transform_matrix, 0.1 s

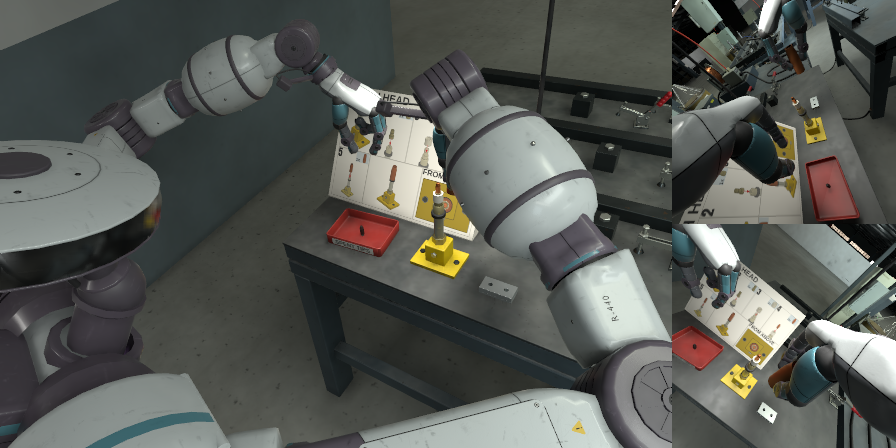R 762 35 295, 0 -1 -100, 88 47 -1, 19, tips 22 38 153, 30 81 155, 6 75 154. L 742 285 259, 0 0 -100, -59 81 0, 11, tips 22 -36 153, 23 -81 155, 8 -54 93. Camera 199 -498 849, 38 67 -64, 80 -59 -14
right matrix: -0.470 0.882 -0.005 0.762 0.882 0.470 -0.006 0.035 -0.003 -0.007 -1.000 0.295; gripper: 0.019; thumb: 0.022 0.038 0.153; index: 0.030 0.081 0.155; middle: 0.006 0.075 0.154
left matrix: -0.810 -0.586 0.005 0.742 -0.586 0.810 -0.001 0.285 -0.003 -0.004 -1.000 0.259; gripper: 0.011; thumb: 0.022 -0.036 0.153; index: 0.023 -0.081 0.155; middle: 0.008 -0.054 0.093

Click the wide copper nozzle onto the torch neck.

right matrix: -0.475 0.880 0.005 0.780 0.880 0.475 -0.003 0.086 -0.005 0.003 -1.000 0.291; gripper: 0.005; thumb: 0.023 0.050 0.150; index: 0.029 0.071 0.152; middle: 0.006 0.073 0.154
left matrix: -0.810 -0.586 0.005 0.741 -0.586 0.810 -0.001 0.285 -0.004 -0.003 -1.000 0.259; middle: 0.009 -0.054 0.092
